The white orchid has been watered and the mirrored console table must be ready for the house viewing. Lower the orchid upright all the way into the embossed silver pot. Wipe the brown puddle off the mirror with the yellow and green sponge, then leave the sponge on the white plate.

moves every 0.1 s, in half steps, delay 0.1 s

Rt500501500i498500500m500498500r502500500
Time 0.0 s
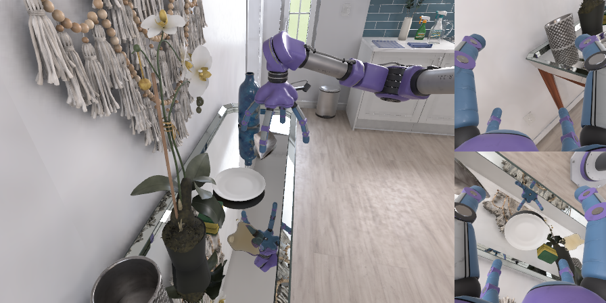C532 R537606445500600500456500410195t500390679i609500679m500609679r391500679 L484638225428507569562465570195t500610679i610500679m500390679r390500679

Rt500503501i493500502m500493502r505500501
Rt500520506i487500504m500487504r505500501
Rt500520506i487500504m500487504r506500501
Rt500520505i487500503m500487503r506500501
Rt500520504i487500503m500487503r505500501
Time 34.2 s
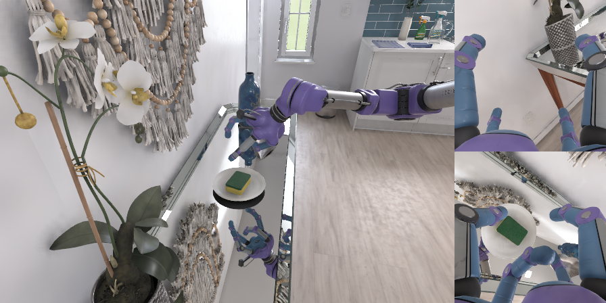C532 R510615438445578530548500588115t500433679i560500679m500567679r525500613 L484638225428507569562465570195t500610679i610500679m500390679r390500679

done
